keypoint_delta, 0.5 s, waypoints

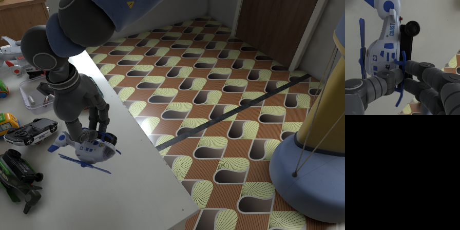R -196 481 420, 8 99 15, 32 -17 93, 0, tips 0 -9 176, 15 11 178, -15 10 178. Camera 1378, 1 71 71, 100 -2 0

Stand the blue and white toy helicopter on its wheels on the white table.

R531483491475502493458501504t500517491i500486494m500486494
